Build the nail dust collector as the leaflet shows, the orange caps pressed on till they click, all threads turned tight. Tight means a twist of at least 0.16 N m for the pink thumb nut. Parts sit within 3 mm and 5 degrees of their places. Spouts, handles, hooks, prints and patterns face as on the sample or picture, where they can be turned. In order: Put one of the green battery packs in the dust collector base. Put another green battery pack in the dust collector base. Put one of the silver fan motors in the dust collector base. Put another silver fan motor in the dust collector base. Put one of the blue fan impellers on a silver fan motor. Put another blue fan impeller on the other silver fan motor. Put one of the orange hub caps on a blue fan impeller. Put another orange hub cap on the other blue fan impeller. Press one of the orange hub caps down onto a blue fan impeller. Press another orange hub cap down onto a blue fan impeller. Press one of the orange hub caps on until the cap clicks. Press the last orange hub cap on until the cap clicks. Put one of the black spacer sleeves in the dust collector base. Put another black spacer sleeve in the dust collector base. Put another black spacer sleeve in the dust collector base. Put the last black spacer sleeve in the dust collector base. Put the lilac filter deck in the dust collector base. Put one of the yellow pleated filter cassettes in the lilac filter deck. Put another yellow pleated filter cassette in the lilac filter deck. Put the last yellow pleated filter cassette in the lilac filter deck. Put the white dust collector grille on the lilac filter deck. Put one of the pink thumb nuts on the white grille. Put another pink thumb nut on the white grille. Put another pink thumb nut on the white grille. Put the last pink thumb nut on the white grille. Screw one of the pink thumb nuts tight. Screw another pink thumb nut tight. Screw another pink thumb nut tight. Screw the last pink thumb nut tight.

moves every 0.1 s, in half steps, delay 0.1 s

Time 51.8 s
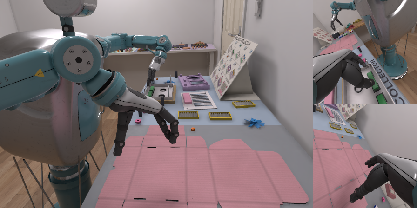C523 R489558351500600500592500540096t515488623i521606624m504606625e405525308 L484577525466594503511500599030t515484625i515422626m506456575e443530577

L500482500
hold
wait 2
Lt500501500i500499500
Lt500506500i501492501m499499511
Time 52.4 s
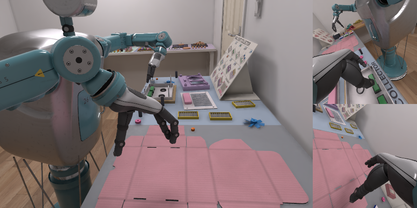C523 R489558351500600500592500540096t515488623i521606624m504606625e405525308 L484573525466594503511500599030t515484625i515422626m506456575e443529577

Lt500516501i505484501m499487534
Lt500523499i507477499m499456547
Lt501521498i506482498m500443536
Li504490498m501460515
